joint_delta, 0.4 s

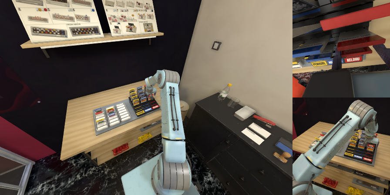R joints 30 53 18 78 -29 48 -22, 670 -214 104, 17 0 -99, 1 -100 0, 72. Torso joints 583. Base. Camera 15 146 739, 67 -35 -65, -46 -89 0

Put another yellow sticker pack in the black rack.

R497479502498501526492500 B500500500
